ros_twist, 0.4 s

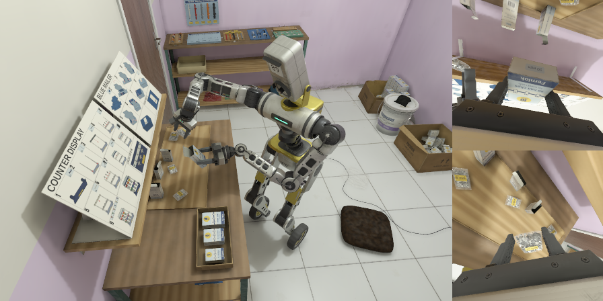R 420 -393 251, 15 -38 -91, 18 -89 41, 56. L 453 -223 213, 82 -57 1, 57 82 -1, 67. Base. Camera 965 527 1104, -49 -53 -69, -70 71 -4

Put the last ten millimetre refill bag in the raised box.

right_twist: {linear: {x: 0.109, y: 0.163, z: 0.197}, angular: {x: 0.51, y: -0.92, z: -1.18}}
right_gripper: {position: 0.053}
left_twist: {linear: {x: 0.000, y: 0.000, z: 0.000}, angular: {x: 0.00, y: 0.00, z: 0.00}}
left_gripper: {position: 0.064}
cmd_vel: {linear: {x: 0.000, y: 0.000}, angular: {z: 0.000}}
